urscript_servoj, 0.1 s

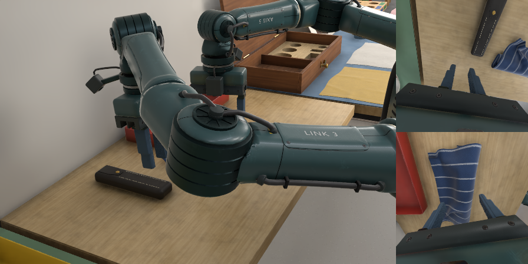R joints 101 14 -94 78 -76 90 -40, 493 -17 66, -3 4 -100, -97 -23 2, 78. L joints 103 43 -88 86 -77 105 -136, 489 239 112, -10 0 -100, 0 -100 0, 30. Torso joints 280. Base. Camera 48 859 513, 45 -78 -43, -88 -48 -4
servoj([1.7672, 0.2462, -1.6377, 1.3628, -1.3347, 1.5714, -0.6934]) # right
rq_move(74) # right
servoj([1.7925, 0.7534, -1.5392, 1.4983, -1.3515, 1.8381, -2.3673]) # left
rq_move(184) # left
set_torso([0.280])
set_base([0.000, 0.000, 0.0000])

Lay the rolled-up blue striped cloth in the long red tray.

servoj([1.7878, 0.2153, -1.6591, 1.3923, -1.3467, 1.5573, -0.4209]) # right
servoj([1.7947, 0.7663, -1.5362, 1.5048, -1.3516, 1.8398, -2.3728]) # left
set_base([0.000, 0.000, -0.0001])
